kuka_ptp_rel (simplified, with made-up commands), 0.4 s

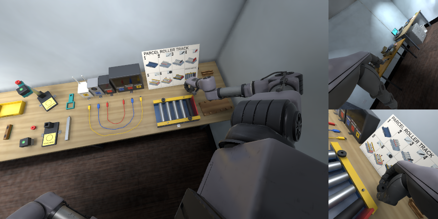R joints -48 57 100 -5 -27 81, 275 -551 130, 0 0 -100, 90 -43 0, 22, tips 14 27 124, 22 63 125, 5 64 125, -12 43 56, -28 40 51. L joints 20 10 80 -54 -109 75, 436 495 297, -26 37 -89, 11 -91 -41, 96, tips 15 12 123, 26 -105 124, 5 -106 125, -16 -106 122, -40 -102 103. Torso joints 636. Base. Head -60 68. Camera 188 -49 924, 19 -32 -93, -87 -50 0

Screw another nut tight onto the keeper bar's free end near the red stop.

R: PTP_REL {A1 5.06, A2 -7.14, A3 1.11, A4 5.54, A5 -1.80, A6 -16.50}
R: GRIP(6.6)
L: PTP_REL {A1 -0.04, A2 -0.05, A3 0.02, A4 -0.02, A5 -0.01, A6 0.02}
